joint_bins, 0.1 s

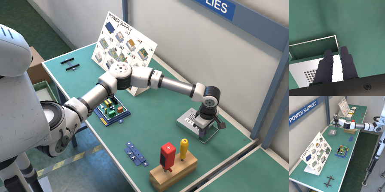R joints -30 94 98 77 84 83 27, 839 -90 66, 0 0 -100, -96 -28 0, 16. Torso joints 670. Base. Camera 211 -682 1094, 35 62 -70, 87 -49 0

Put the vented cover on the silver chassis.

128 125 130 129 131 125 128 36 128 128 128 128
